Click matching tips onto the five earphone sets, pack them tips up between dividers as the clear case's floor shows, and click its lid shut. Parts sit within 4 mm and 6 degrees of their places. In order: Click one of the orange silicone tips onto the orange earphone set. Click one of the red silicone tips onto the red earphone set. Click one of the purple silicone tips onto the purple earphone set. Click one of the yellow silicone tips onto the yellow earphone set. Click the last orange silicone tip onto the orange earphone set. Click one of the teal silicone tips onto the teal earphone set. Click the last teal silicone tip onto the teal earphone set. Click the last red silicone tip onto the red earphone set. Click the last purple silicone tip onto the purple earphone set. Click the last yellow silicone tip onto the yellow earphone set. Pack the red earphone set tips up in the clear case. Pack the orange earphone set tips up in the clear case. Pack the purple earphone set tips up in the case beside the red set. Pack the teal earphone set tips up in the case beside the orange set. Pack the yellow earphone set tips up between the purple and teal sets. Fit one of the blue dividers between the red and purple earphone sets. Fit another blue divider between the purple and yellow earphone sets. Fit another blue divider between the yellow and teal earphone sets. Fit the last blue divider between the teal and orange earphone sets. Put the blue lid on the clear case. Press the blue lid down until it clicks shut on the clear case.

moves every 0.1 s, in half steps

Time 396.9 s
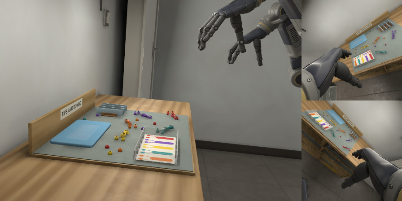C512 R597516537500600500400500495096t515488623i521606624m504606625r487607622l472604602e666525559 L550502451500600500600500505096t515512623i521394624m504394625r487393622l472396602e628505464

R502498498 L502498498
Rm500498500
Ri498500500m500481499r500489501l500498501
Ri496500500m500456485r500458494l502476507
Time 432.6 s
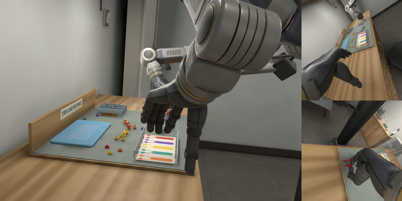C512 R524571543502600498570497429000t517534606i519555608m506543571r490540563l478540557e574509574 L515543363494598519529520407096t515512623i521394624m504394625r487393622l472396602e516469394

R508508500
R503506497
R501504496
R503502495
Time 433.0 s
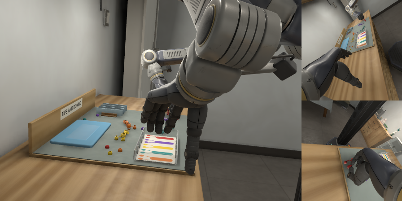C512 R524573542502600498570497429000t517534606i519555608m506543571r490540563l478540557e574510574 L515543363494598519529520407096t515512623i521394624m504394625r487393622l472396602e516469394

R503502497
R502502498
R502502500
R502502500
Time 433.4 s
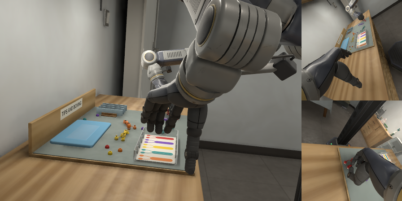C512 R524573542502600498570497429000t517534606i519555608m506543571r490540563l478540557e574511574 L515543363494598519529520407096t515512623i521394624m504394625r487393622l472396602e516469394

R502502500
hold
hold
hold
Rt501505498i501495498
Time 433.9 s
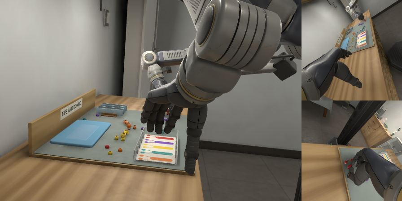C512 R524574542502600498570497429000t517534606i519555608m506543571r490540563l478540557e574511573 L515543363494598519529520407096t515512623i521394624m504394625r487393622l472396602e516469394

R502500500t501510495i502491494m500501498r500501498l500500498
R502502500t502515492i503486491m500500497r500500497
R502504500m500500497l501501498
R502506500t502516491m500500497r500500497l501501498
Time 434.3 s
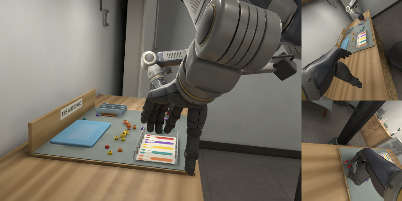C512 R524574542502600498570497429000t517535606i519555608m506543568r490541560l478540555e574511573 L515543363494598519529520407096t515512623i521394624m504394625r487393622l472396602e516469394

R502508500m500500497l501501498
R502512500m500500497r500501497l500501498
R502514500
Rm500501498r499501498l500501498
